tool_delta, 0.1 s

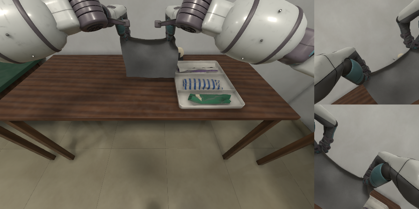R 56 211 619, -7 86 51, -9 -52 85, 0, tips 21 49 154, 25 65 155, 6 61 155. L -146 209 620, 5 86 51, -9 51 -85, 0, tips 20 -47 153, 30 -63 155, 6 -60 154. Base. Head 0 49. Camera 1321, 0 75 66, 100 0 0

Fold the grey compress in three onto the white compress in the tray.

R491505502500500500501t503528489i503480492m501491495 L507494501500500500501t502489497i499510497m501502498 B500500500 E500500
